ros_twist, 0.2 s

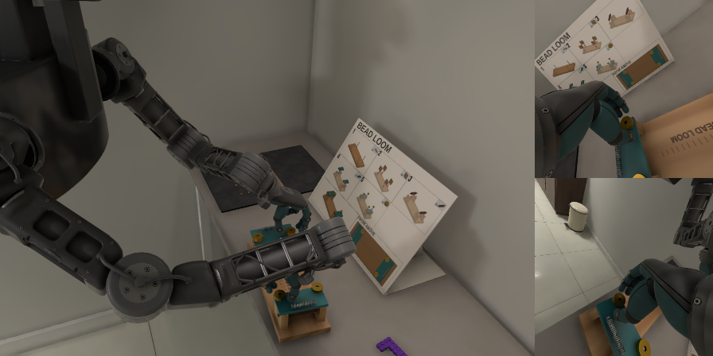R 525 -104 98, 0 0 -100, -86 51 -1, 36, tips 14 21 124, 24 72 126, 6 72 125, -10 41 66. L 527 111 97, -1 1 -100, -87 -50 0, 36, tips 16 -21 124, 24 -72 125, 6 -72 125, -10 -40 66. Base. Camera 586 -791 866, -11 82 -56, 99 14 0

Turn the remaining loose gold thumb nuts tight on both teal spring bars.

right_twist: {linear: {x: 0.000, y: 0.000, z: 0.000}, angular: {x: 0.01, y: 0.01, z: 0.02}}
right_gripper: {position: 0.036}
right_thumb: {thumb_x: 0.000, thumb_y: 0.000, thumb_z: 0.000}
right_index: {index_x: 0.000, index_y: -0.011, index_z: 0.000}
right_middle: {middle_x: 0.000, middle_y: -0.006, middle_z: 0.000}
right_ring: {ring_x: 0.000, ring_y: 0.000, ring_z: 0.000}
left_twist: {linear: {x: 0.000, y: 0.000, z: 0.000}, angular: {x: 0.00, y: 0.00, z: 0.00}}
left_gripper: {position: 0.035}
left_thumb: {thumb_x: -0.005, thumb_y: -0.004, thumb_z: 0.000}
left_index: {index_x: 0.000, index_y: 0.005, index_z: 0.000}
left_middle: {middle_x: 0.000, middle_y: 0.000, middle_z: 0.000}
left_ring: {ring_x: 0.000, ring_y: 0.000, ring_z: 0.000}
cmd_vel: {linear: {x: 0.000, y: 0.000}, angular: {z: 0.00}}
